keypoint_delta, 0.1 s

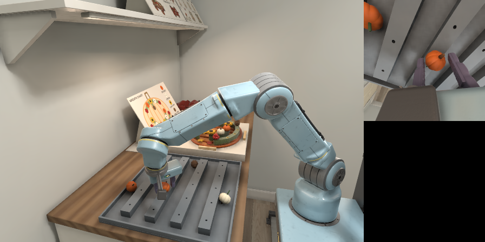R -93 455 622, -3 97 25, 90 -8 42, 44. Base. Camera 1363, -1 34 94, 100 4 0

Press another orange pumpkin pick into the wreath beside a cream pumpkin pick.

R487496533519507451526509433 B500500500
